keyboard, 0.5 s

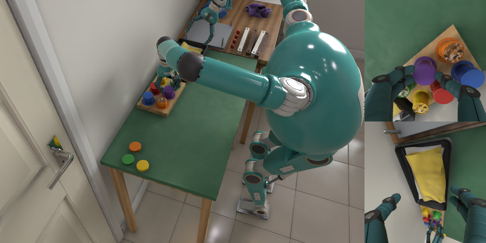R 88 872 1325, -48 86 -17, 82 38 -43, 100, tips 0 -59 146, 12 58 147, -12 57 147. L -54 940 1002, 2 100 1, -90 2 -43, 38, tips 0 28 145, 12 -28 146, -12 -28 146. Base. Camera 1009, 1 76 65, 100 -1 0

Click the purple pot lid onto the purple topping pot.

L> f9 x15
